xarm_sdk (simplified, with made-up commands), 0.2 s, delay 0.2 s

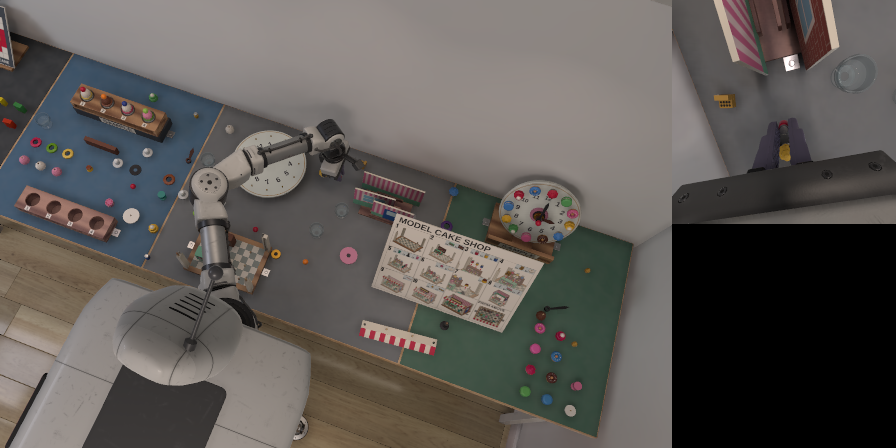R 834 -57 57, 0 -17 -99, -100 1 0, 13. Base. Camera 101 -257 1643, 34 9 -94, 34 -94 3
arm.set_servo_cartesian([834.4, -56.9, 57.1, -179.9, -9.7, -90.6])
arm.set_gripper_position(99)
base.move(0.0, 0.0, 0.0)

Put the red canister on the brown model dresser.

arm.set_servo_cartesian([774.4, -1.2, 105.4, -180.5, -10.0, -96.3])
arm.set_gripper_position(69)
base.move(0.0, -0.2, 0.0)
